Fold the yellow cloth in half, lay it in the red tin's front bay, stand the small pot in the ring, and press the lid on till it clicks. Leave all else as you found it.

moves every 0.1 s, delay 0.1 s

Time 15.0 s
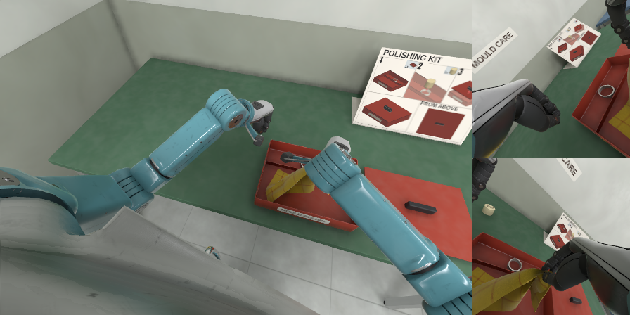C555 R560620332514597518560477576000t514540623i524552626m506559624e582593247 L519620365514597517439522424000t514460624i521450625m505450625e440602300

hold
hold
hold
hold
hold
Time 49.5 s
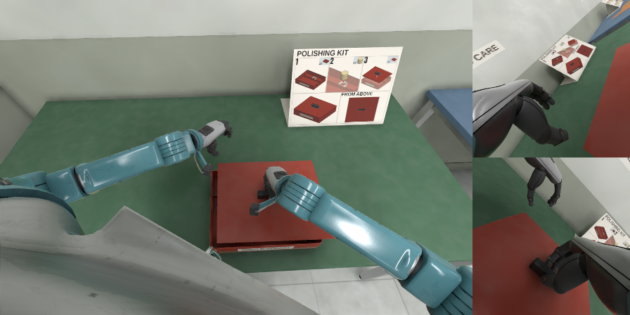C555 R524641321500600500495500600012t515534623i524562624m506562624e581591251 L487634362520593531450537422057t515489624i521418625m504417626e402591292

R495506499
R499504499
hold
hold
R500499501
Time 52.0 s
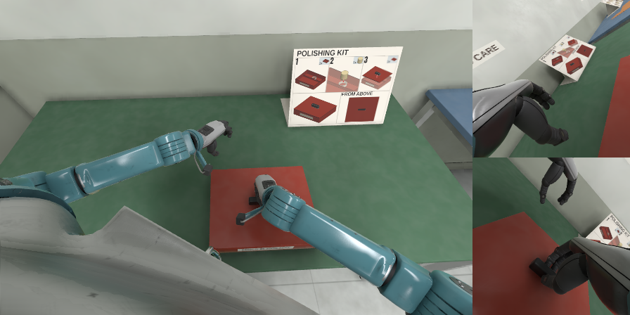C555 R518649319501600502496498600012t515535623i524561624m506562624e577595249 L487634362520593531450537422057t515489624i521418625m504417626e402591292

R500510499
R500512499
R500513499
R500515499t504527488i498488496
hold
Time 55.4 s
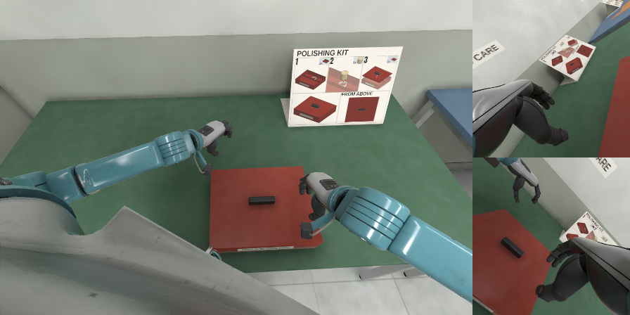C555 R544624306501600502496498600050t515515624i524579625m506579625e604584237 L487634362520593531450537422057t515489624i521418625m504417626e402591292

hold
hold
hold
hold
hold
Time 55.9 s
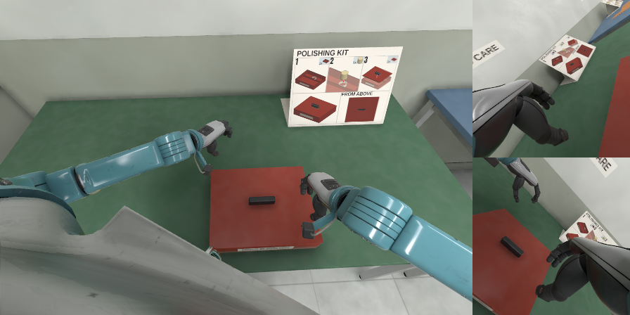C555 R545624305501600502496498600050t515515624i524579625m506579625e604584237 L487634362520593531450537422057t515489624i521418625m504417626e402591292

hold
hold
hold
hold
hold
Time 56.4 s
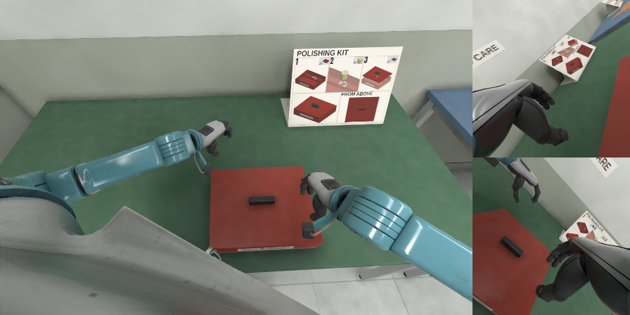C555 R545624305501600502496498600050t515515624i524579625m506579625e604584237 L487634362520593531450537422057t515489624i521418625m504417626e402591292

done
